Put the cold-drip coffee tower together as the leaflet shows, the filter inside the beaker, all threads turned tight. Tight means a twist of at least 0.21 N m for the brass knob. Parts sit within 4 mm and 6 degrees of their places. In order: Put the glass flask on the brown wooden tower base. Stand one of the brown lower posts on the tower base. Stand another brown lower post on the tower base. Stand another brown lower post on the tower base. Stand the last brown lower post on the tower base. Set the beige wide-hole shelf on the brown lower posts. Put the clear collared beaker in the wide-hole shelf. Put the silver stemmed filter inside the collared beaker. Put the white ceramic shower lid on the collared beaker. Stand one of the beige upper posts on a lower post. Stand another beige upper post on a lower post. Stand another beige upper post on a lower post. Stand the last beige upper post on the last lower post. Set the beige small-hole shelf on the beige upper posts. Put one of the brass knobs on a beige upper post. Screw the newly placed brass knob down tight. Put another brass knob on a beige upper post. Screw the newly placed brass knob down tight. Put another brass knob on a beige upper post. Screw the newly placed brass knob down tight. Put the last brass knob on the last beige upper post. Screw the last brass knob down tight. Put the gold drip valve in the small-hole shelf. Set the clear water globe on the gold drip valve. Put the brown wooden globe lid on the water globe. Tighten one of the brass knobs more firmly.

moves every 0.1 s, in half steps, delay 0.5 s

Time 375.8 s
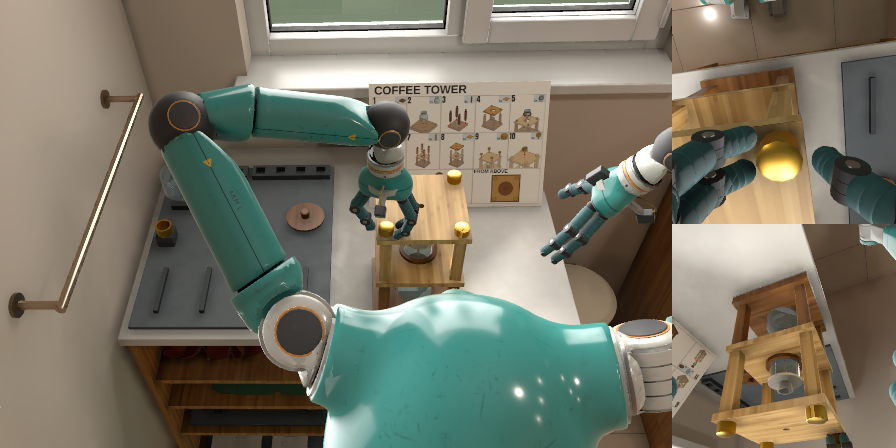C547 R588711444449584519465500406126t500425646i512574647m488574647e674688390 L513717450501600503402500520033t500526646i512476647m488475647e441644432

Lt500499500i500502499m500502499
Lt500495498i500505498m500505498
Lt500490496i500508497m500509497
L499500502500508500500t500487495i500511496m500511496
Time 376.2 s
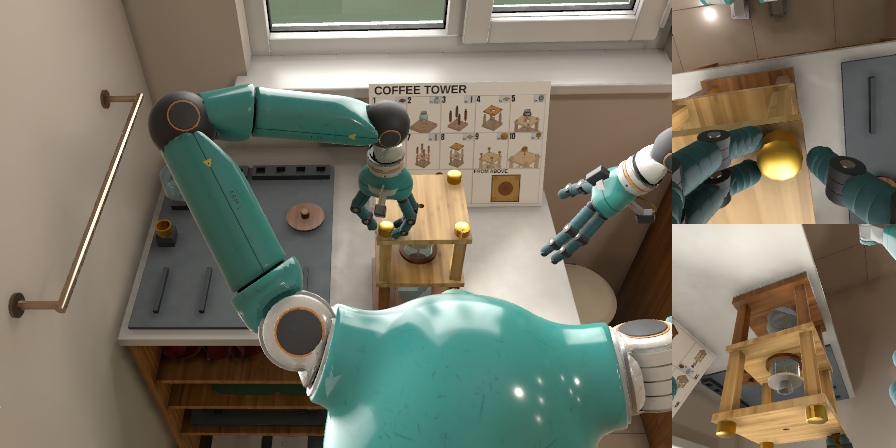C547 R588711444449584519465500406126t500425646i512574647m488574647e674688390 L513717450501600503402501521025t500522645i512480647m488479647e441644432

L499502502500548500500e494508503
L499502502500592500500
L499500502500614500500
L501500503499616502500e492522514
L501500503500618500500
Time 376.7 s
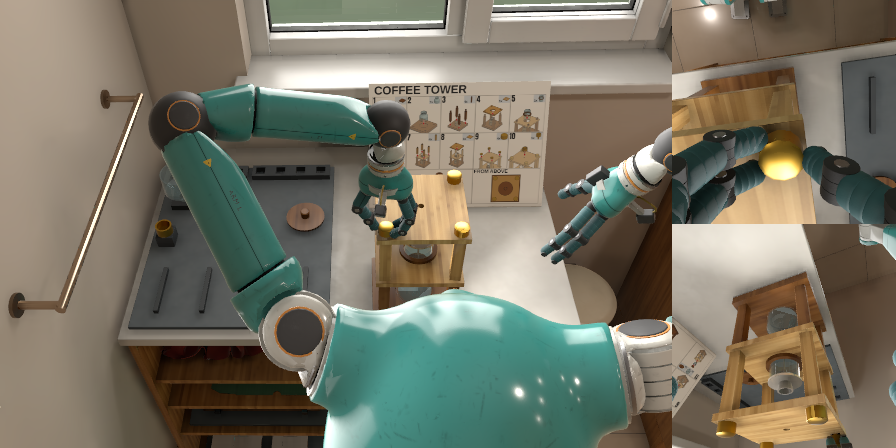C547 R588711444449584519465500406126t500425646i512574647m488574647e674688390 L513717450501600503402501521020t500519645i512482647m488482647e441644432

L501500503500618500500
L501502503500618500500e501520514
L503502502500618500500
L503500502500616500500
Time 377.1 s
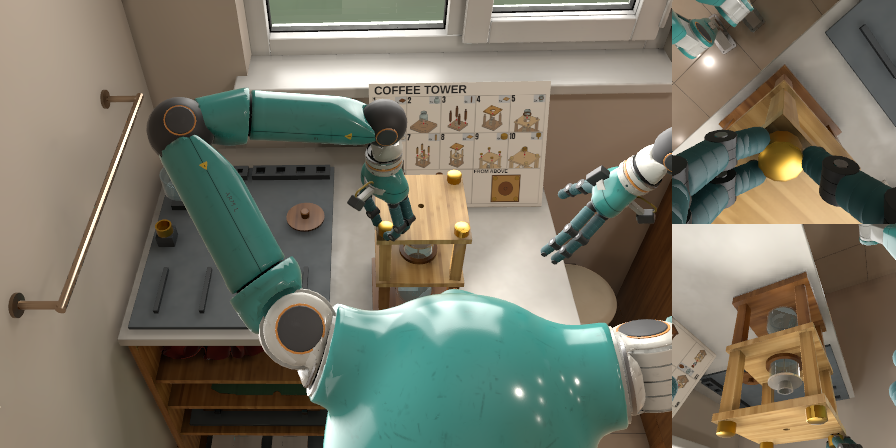C547 R588711444449584519465500406126t500425646i512574647m488574647e674688390 L513717450503600502437501578019t500519645i512483646m488482647e439648433

L502500501500616500500
L502500501500618500500e507518516
L503500499500618500500
L503500499500618500500
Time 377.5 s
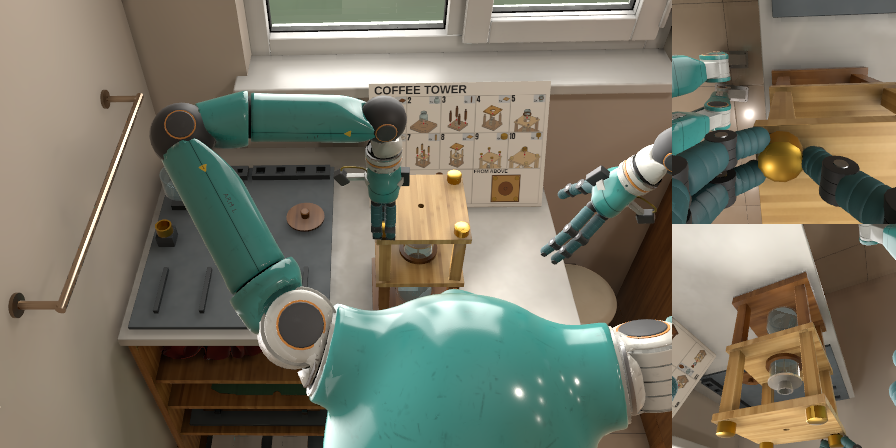C547 R588711444449584519465500406126t500425646i512574647m488574647e674688390 L513717451503600499520501598018t500518645i512483646m488482647e439652436

L503500499500618500500
L501502498500618500500e507516511
L501502498500618500500
L501500498500618500500
